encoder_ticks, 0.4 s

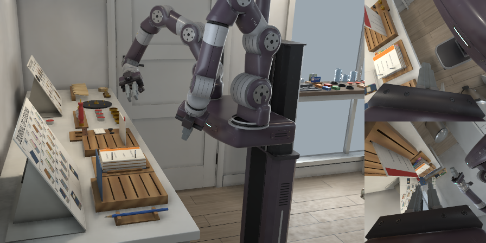R joints 47 25 30 94 -136 -83 46, 353 -277 1058, 12 87 -48, -89 31 33, 17. L joints 8 -9 37 139 65 35 -19, 242 96 1007, 3 -52 -85, -77 54 -36, 0. Torso joints 748. Base. Camera 645 1284 1426, -30 -91 -28, -95 30 3
2580,2331,2388,3117,496,1106,2572,17,2141,1945,2471,3625,2791,2449,1828,0,748,0,0,2048

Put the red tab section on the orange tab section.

2544,2438,2334,2939,389,1127,2432,17,2141,1945,2471,3625,2792,2448,1828,0,748,0,0,2048
